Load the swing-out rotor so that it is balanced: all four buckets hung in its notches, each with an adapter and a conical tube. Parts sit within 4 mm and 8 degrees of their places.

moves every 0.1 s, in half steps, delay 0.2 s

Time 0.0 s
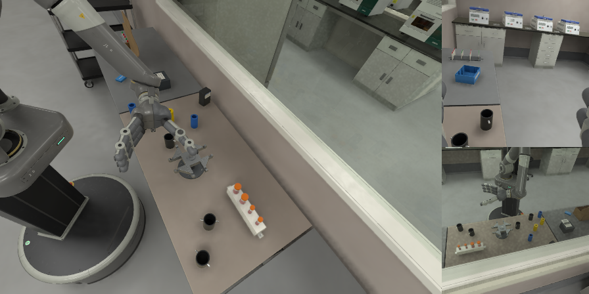C553 R471613324533510406406491467152t500408676i530590678m500590678r470590678e390528377

hold
B500500503
B500500510
B500500520
B500500530
R500500502 B500500540
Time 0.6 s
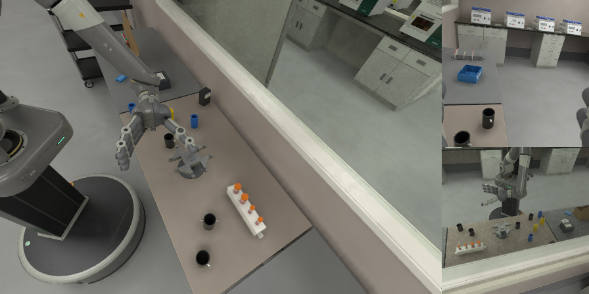C553 R472613327534510407407491465152t500408676i530590678m500590678r470590678e390528378

B500500548
B500500555
B500500562
R500500502 B500500568
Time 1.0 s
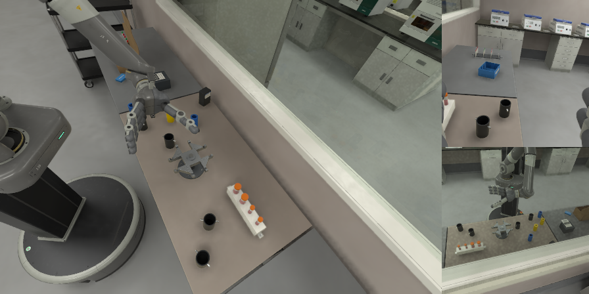C553 R471613345546510412412491453152t500408676i530590678m500590678r470590678e384528383

B500500572
B500500576
B500500578
B500500578
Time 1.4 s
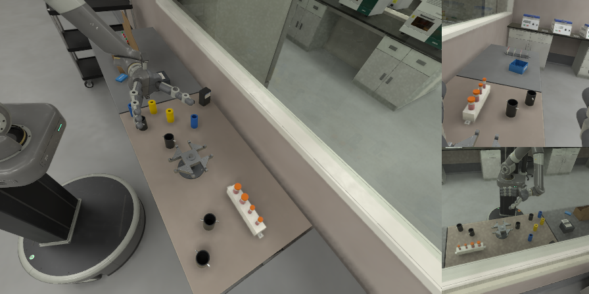C553 R466614373564510424424491435152t500408676i530590678m500590678r470590678e373528392

B500500577
B500500576
B500500574
B500500569
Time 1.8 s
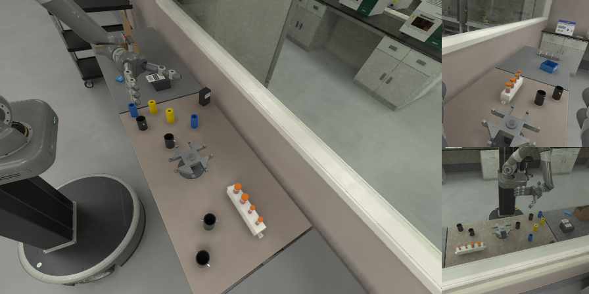C553 R453613402580510441442491419152t500408676i530590678m500590678r470590678e358528398

B500500563
B500500557
R500498498 B500500550
B500500541
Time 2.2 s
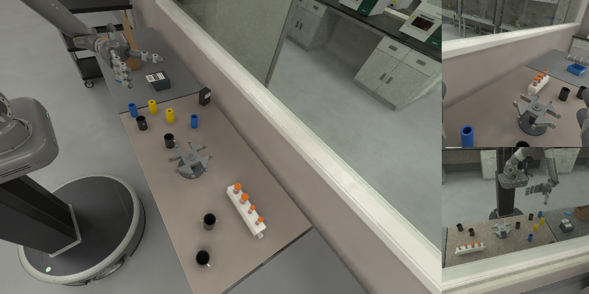C553 R436613425591510459460491409152t500408676i530590678m500590678r470590678e344528401

R502500498 B500500532
B500500522
B500500513
R502500498
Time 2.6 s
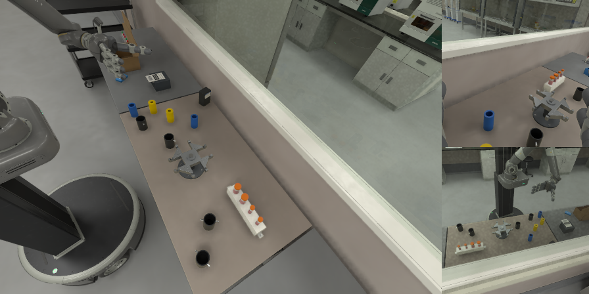C553 R425613435595510470471491405152t500408676i530590678m500590678r470590678e335528401

hold
hold
hold
hold
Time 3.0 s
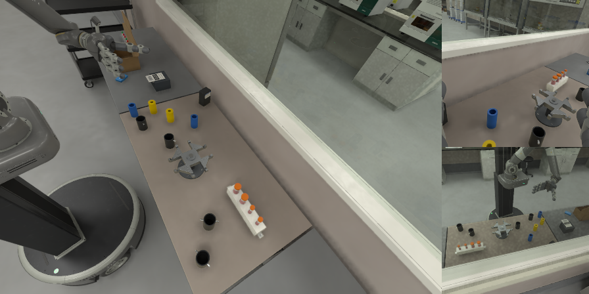C553 R424613436595510472472491404152t500408676i530590678m500590678r470590678e334528401

R500494500e500494500
R500480500e500480500
R500464500e500466500
R500454500e500456496
R500448500e501454492
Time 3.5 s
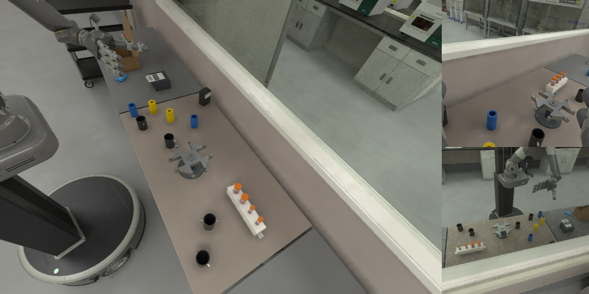C553 R424610436595510472472491404152t500408676i530590678m500590678r470590678e334526401

R500454498e500458496
R500460498e500460500
R500464500e500462504
R500462500e500462502
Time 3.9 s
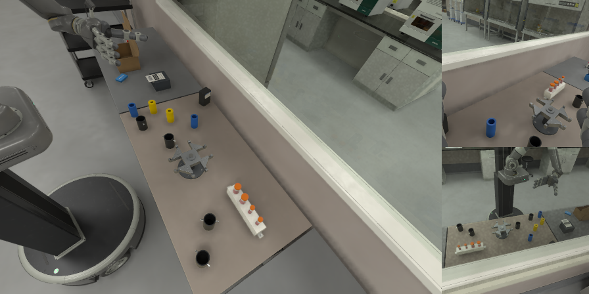C553 R424599436595510472472491404152t500408676i530590678m500590678r470590678e334516399

R500460500e500462502
R500464500e500462504
R500474500e499468510
R500488500e499484508
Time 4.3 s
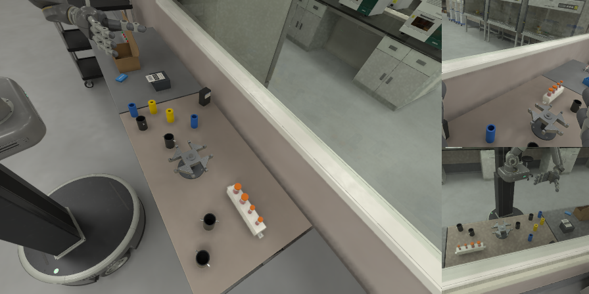C553 R424591436595510472472491404152t500408676i530590678m500590678r470590678e334507400

hold
hold
hold
hold
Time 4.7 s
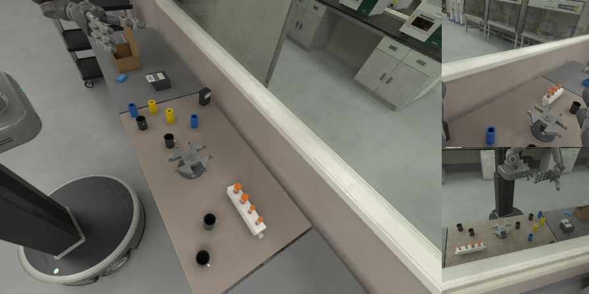C553 R423589436595510472472491404152t500408676i530590678m500590678r470590678e334503401

hold
Ri500505498r500505498
Ri500516492r500516492
Ri500522488r500522488
Ri500523486r500523486
Ri500516489r500516489
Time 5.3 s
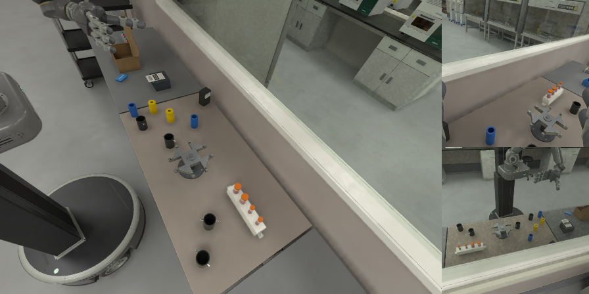C553 R423588436595510472472491404152t500408676i530595676m500590678r470595676e334503401

Ri500513490r500513490
Ri500509493r500509493
hold
Rt500504500m500497500
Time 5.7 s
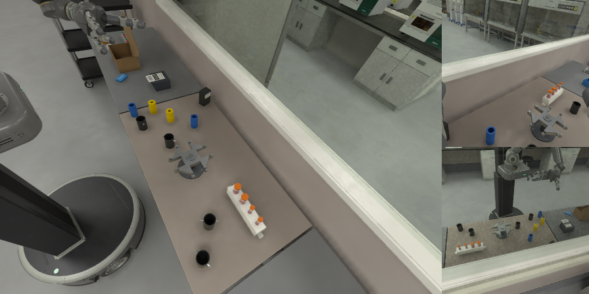C553 R423588436595510472472491404152t500407676i530618662m500590678r470618662e334503401

R500508496t500512500m500489500
R498516494500502502500m500488500
R499528492502504504500t500510499m500489499
R497538490504508506500t500508499m500490499
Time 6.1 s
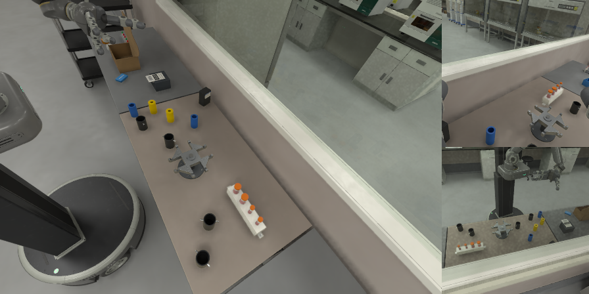C553 R423589436595510472472491404151t500412676i530625657m500586679r470625657e334503401

R497544488505512508500t500507500m500489500
R497548486507514513500t500507500m500488500
R497548486507516515500t500507500m500488500
R497546488507516515500t500507500m500488500
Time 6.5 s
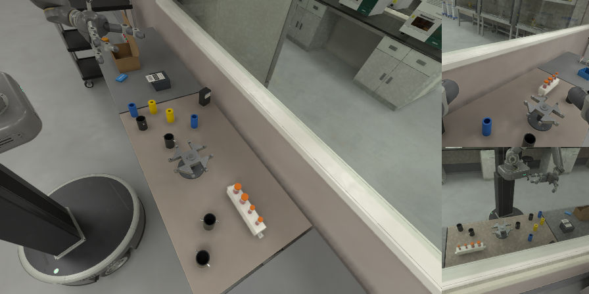C553 R423597434593515466467492406124t500423676i530625657m500571678r470625657e335506405

R497544492507516513500t500508500m500488500
R497542490507516513500t500508500m500488500
R499538490509516513500t500509500m500488500
R501538492511516513500t500509500m500488500
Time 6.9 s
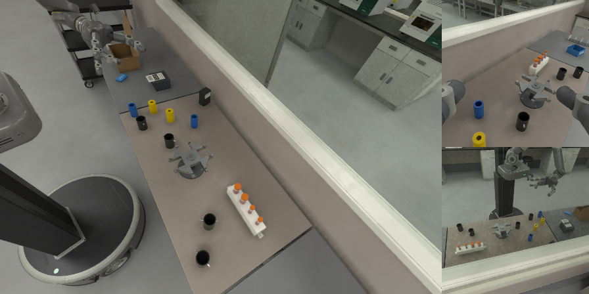C553 R422608431586525456456493410103t500431676i530625657m500557678r470625657e338509410

R501538492509516513500t500510500m500495500
R499538492509516513500t500510500m500495500
R499538492511516513500t500510500m500496500
R501538492511516513500t500509500
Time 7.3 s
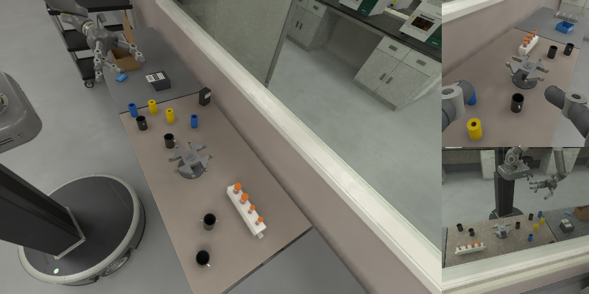C553 R421617429578536448446495416080t500440676i530625657m500544678r470625657e343512413

R501538492511516511500t500511500
R499538492511516511500t500502499m500495499
R501540492511514511500t500509499i500496503m500484497r500496503
R501540492511516511500t500505500i500500499m500501500r500500499
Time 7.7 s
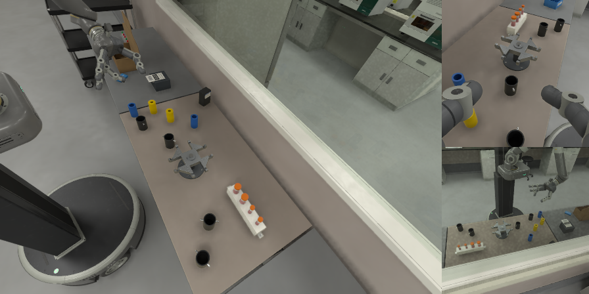C553 R421626427567546442436496423066t500451676i530625657m500540678r470625657e349514415

R500542494513516511500t500510499i500498502m500492499r500498502
R501544492513516509500t500502500i500503498m500509501r500503498
R501546492513516509500m500506501
R500550494513514509500
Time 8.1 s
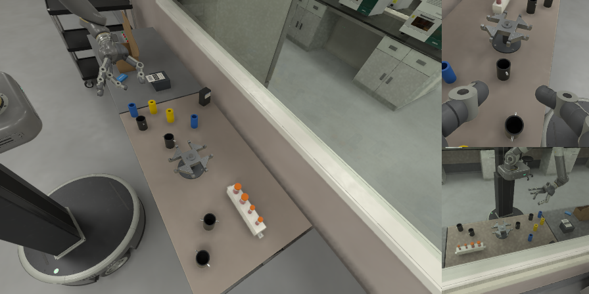C553 R421635425556556439427497431053t500458676i530623658m500534677r470623658e356516417

R501552492513514509500
R501556492514516507500
R500558494514514507500
R501560492512512507500
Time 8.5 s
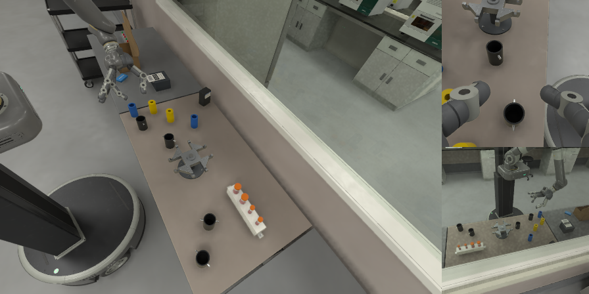C553 R420647423545565439420499440058t500459676i530624657m500540678r470624657e363519419

R500560494510510505500
R498560496510508505500
R500552498
R500542498504502502500
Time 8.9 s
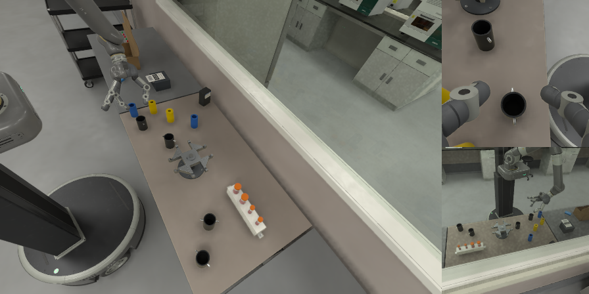C553 R420660422536572440414500448058t500459676i530624657m500540678r470624657e369525422

R498532498
R500522500
R500510500
R500502500
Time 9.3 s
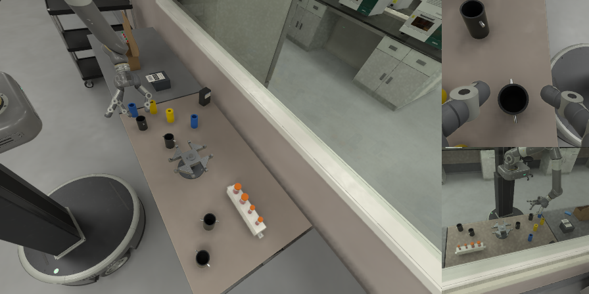C553 R420670422533574441413500451058t500459676i530624657m500540678r470624657e372531425

hold
hold
R500516498
R502534498t500503500m500497500e499526516
R502540498i500499500m500494499r500499500
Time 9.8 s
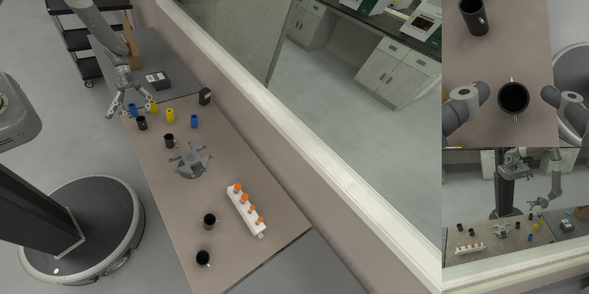C553 R420672422533574442413500451058t500459676i530624657m500540678r470624657e373532425

R500534500i500500499m500497500r500500499
R500524500t500505500m500495500
R500514500m500496500
R500506500t500505500m500495500
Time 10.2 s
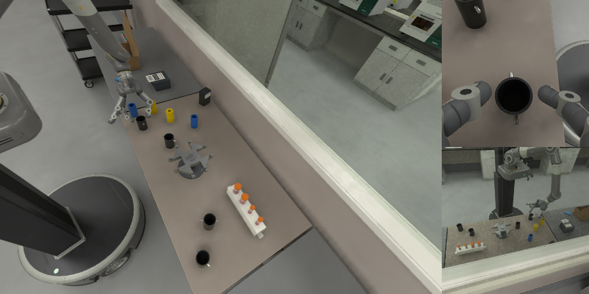C553 R420680422533574441413500451052t500461676i530621660m500536678r470621660e373539429

R500502500t500505500m500495500
Rt500505500m500495500
Rt500502500m500497500
Rt500506498i500503498m500490497r500503498
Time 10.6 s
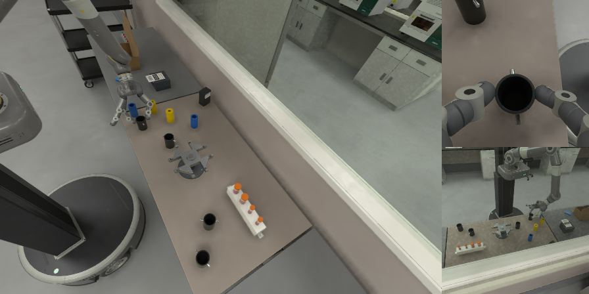C553 R420682422533574442413500451043t500466676i530619662m500532678r470619662e373540430

Rt500511497i500499501m500482494r500499501
R500498498t500513496i500495504m500479493r500495504
R502484498t500514496i500491507m500479494r500491507
R504468496i500491506r500491506
R511454485502500498500i500493505r500493505
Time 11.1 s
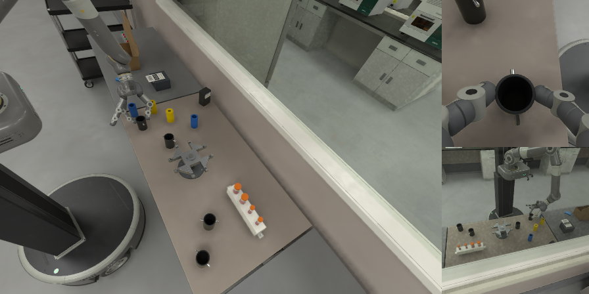C553 R420682422533574442413500451040t500467676i530619662m500530677r470619662e373540429

R520444467504502496500i500494504r500494504
R532440448505504492500i500493504r500493504
R543446433505504490500
R550454423507504490500
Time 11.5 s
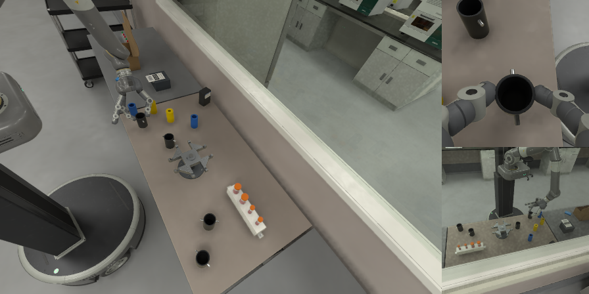C553 R423672418534575443413502451039t500467676i530609669m500530678r470609669e373531425

R552460420507504490500i500495502r500495502
R552468418507506488500
R552474418507506488500i500495503r500495503e502476478
R554476418507504488500i500495502r500495502
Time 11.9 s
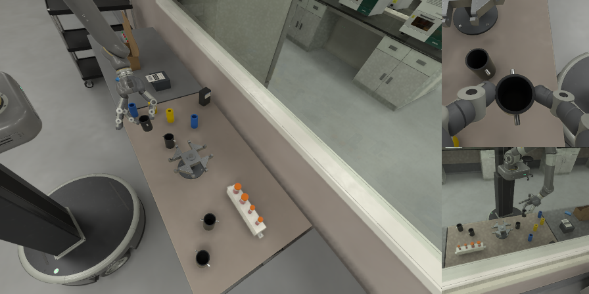C553 R434662402538575446412511454039t500467676i530602673m500530678r470602673e375520416

R554480416507504488500
R556484414507504486500
R556486416507504486500
R554490416507504488500
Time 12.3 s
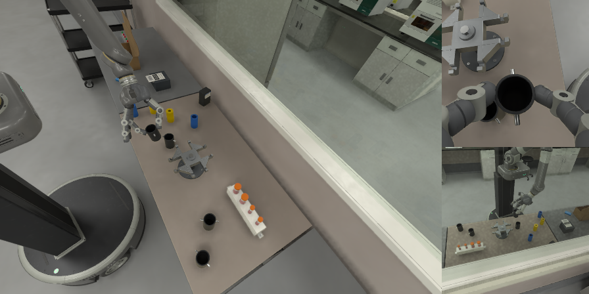C553 R446657383542575449411521458039t500467676i530595676m500530678r470595676e376515411

R554496416507504488500
R547502427505504488500e492558554
R538506445505502490500e479580571
R527508464503500492500e475586568
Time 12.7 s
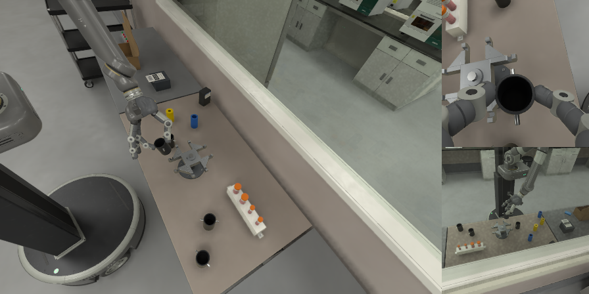C553 R459655364547574452412531463039t500467676i530595676m500530678r470595676e379519413

R516512477500500494500
R507508490
hold
hold
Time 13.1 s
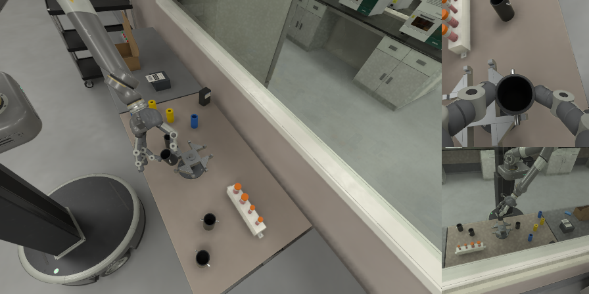C553 R465657355550573453414536465039t500467676i530595676m500530678r470595676e375536427

R502500498
hold
hold
R502504500502500500500
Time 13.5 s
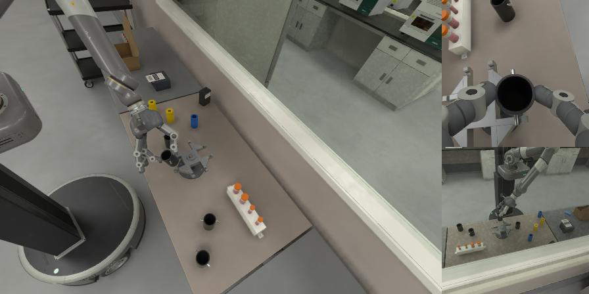C553 R466658355550573453414537465039t500467676i530595676m500530678r470595676e374538428

R504510500504500500500
R508518505
R510526507
R512534507
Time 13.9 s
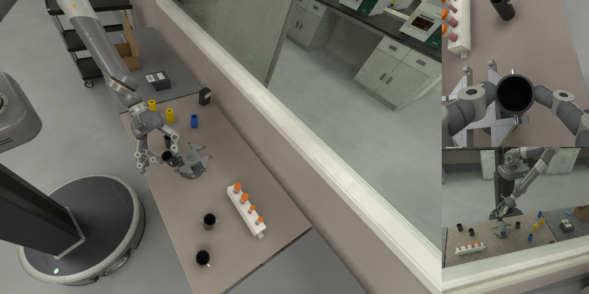C553 R466659355550573454414537466039t500467676i530595676m500530678r470595676e374541429

R512538507
R511542509
R510542507
R506532502
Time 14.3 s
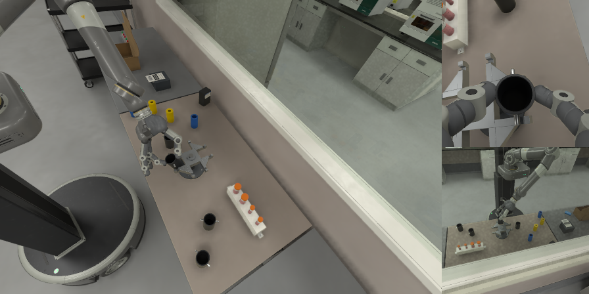C553 R469666356550573454414537466039t500467676i530595676m500530678r470595676e376549432

R502522500
R500514500
R500510502
hold
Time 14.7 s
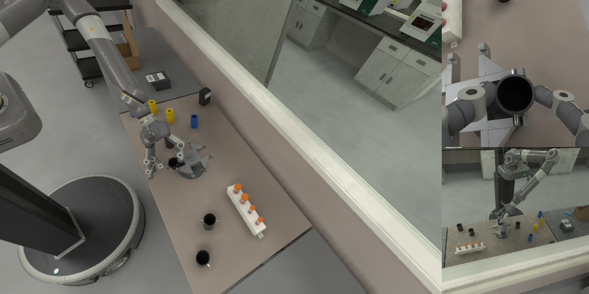C553 R470674357550573454414537466039t500467676i530595676m500530678r470595676e377558435

hold
R500502500t500510498m500485496
Rt500503499m500495499
R500500500t500499500m500501500
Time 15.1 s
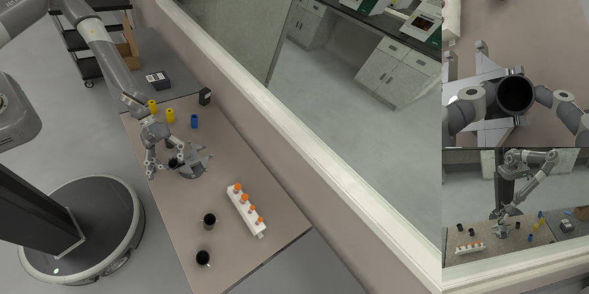C553 R470675357550573454414537466039t500467675i530595676m500530678r470595676e377560435

Rt500498500m500502500
Rt500497500m500503500
Rt500497500
Rm500502500
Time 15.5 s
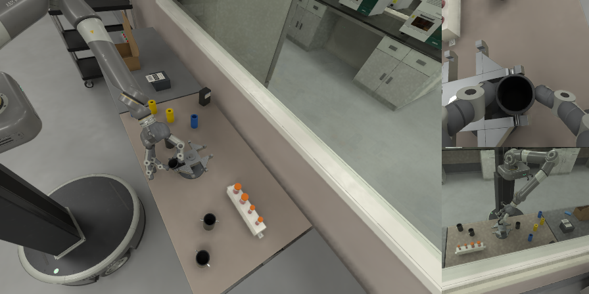C553 R470675357550573454414537466043t500466676i530595676m500532678r470595676e377560435

Rt500498500
hold
R500498500
R500496500
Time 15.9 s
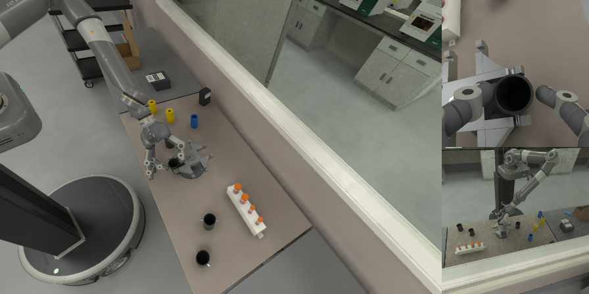C553 R470675357550573454414537466048t500463676i530595676m500534678r470595676e377560435

hold
R500494498t500501500i500514493m500501500r500514493
R500486498i500517491r500517491
R502478496t500496500i500517490m500505500r500517490
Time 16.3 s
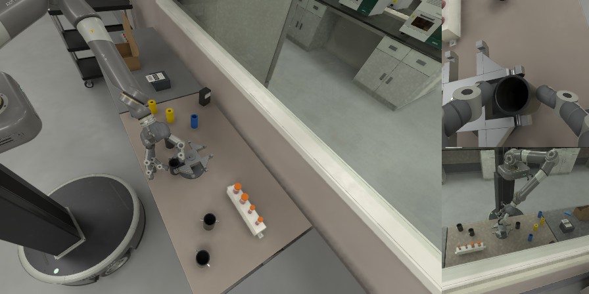C553 R470675357550573454414537466049t500462676i530595676m500534678r470595676e377559435

R510472477498498502500i500516489m500505500r500516489
R519470455496496506500i500514490r500514490e516502495
R529476434493496508500i500510492r500510492e530524496
R534482420491494507500i500505496r500505496e542542495
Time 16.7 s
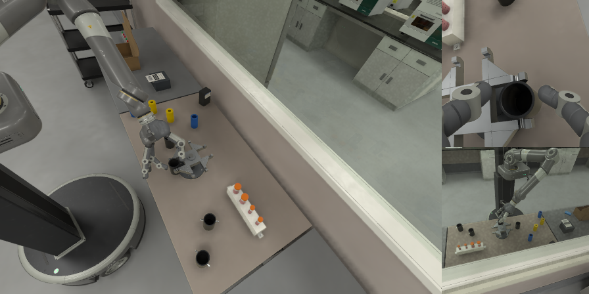C553 R471670355550573454414537465054t500460676i530614666m500538678r470614666e378556434

R536488414489492507500i500502498m500501500r500502498e551552490
R537492412489492507500i500504496r500504496e555556486
R537496412489494507500i500503497r500503497e560558478
R539498413489494507500i500503497r500503497e562556472
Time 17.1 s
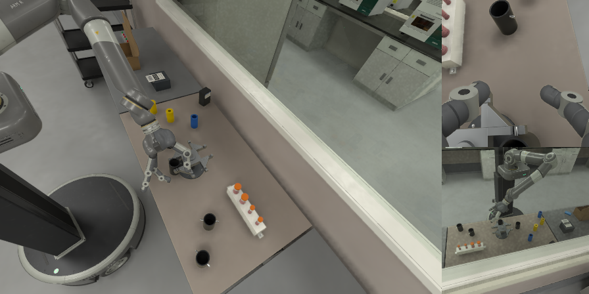C553 R478666338548573452414529459058t500459676i530622659m500539678r470622659e387563432

R537500412489492507500i500504496r500504496e563556467
R536500414489492507500e561556462
R536502414489492507500
R537506412489492507500
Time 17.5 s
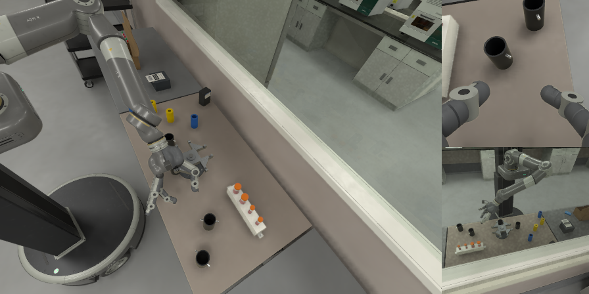C553 R487666319546572448414520452058t500458676i530622660m500540678r470622660e401575426

R535508412490492505500
R534508414490492505500
R534512414490492505500
R534514416490492505500
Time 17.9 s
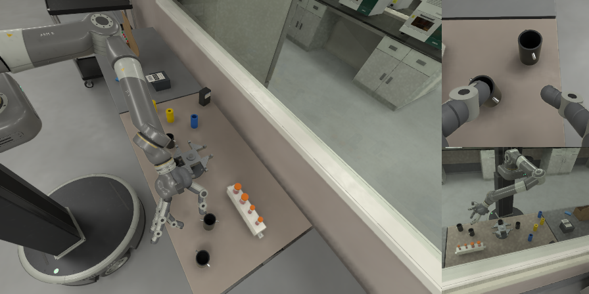C553 R495667299545571445417511446058t500458676i530622659m500540678r470622659e414586416

R529516428490494503500
R524516444492494501500
R517518463494496502500
R510518479
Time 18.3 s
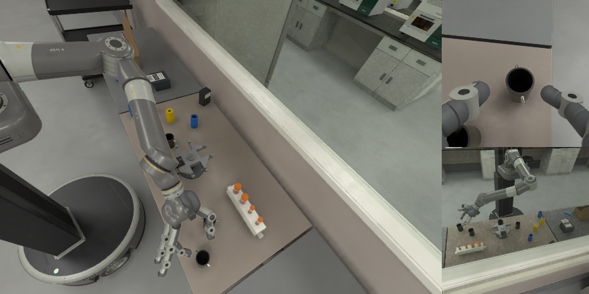C553 R503670281544569442419502441058t500458676i530622659m500540678r470622659e425596404

R503510492
hold
R500500502
hold
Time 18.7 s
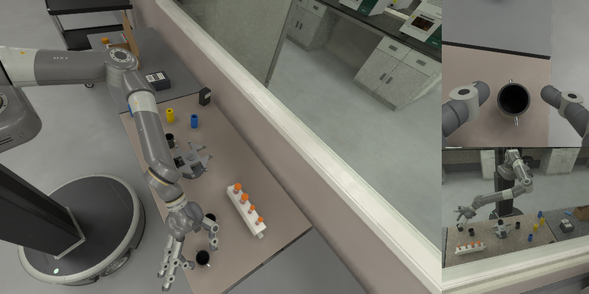C553 R505673275545567441421500439058t500458676i530622659m500540678r470622659e427601399

hold
hold
hold
R502498502
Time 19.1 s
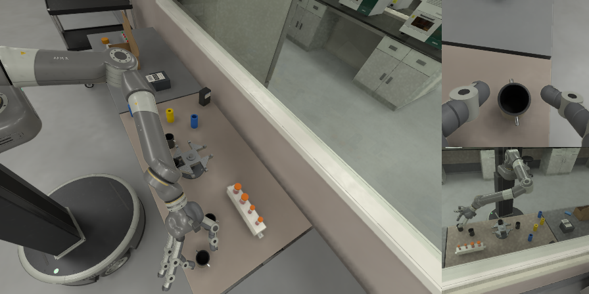C553 R505673275545567441421500439058t500458676i530622659m500540678r470622659e427601399

hold
hold
hold
hold
